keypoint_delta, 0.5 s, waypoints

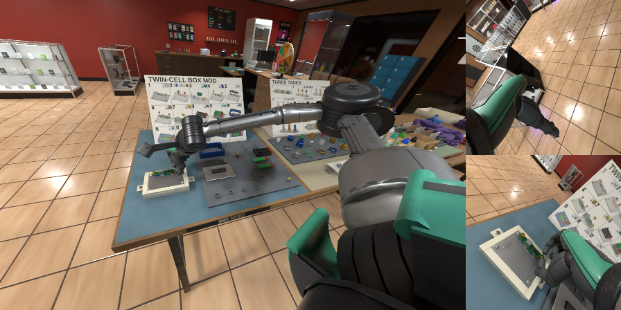R -156 364 396, -4 100 4, -61 -5 79, 3, tips 20 34 106, 18 60 108, 6 44 73, -10 40 65, -22 40 59. L -543 102 -3, 0 100 0, 95 0 -31, 96, tips 15 12 123, 21 -106 124, 4 -106 125, -13 -107 122, -28 -104 102. Base. Head -40 30. Camera 400, 5 59 81, 100 -9 0

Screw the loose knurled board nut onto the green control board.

R500500500497499504503500497t491504499i508494499m500500500r500500500l500500500 L500500500 B500500500
